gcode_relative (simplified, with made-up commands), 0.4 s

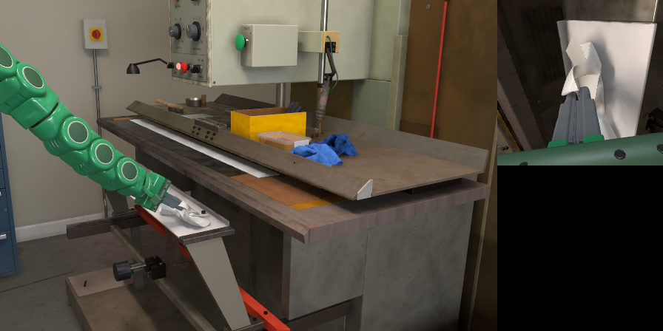R 835 267 824, 81 12 -57, -56 -9 -82, 2. Camera 306 -976 1295, 51 82 -25, 85 -52 1

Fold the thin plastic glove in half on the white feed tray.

G91 G1 X-15.3 Y-1.6 Z4.7 A-0.1 B-0.4 C1.6 S4.9
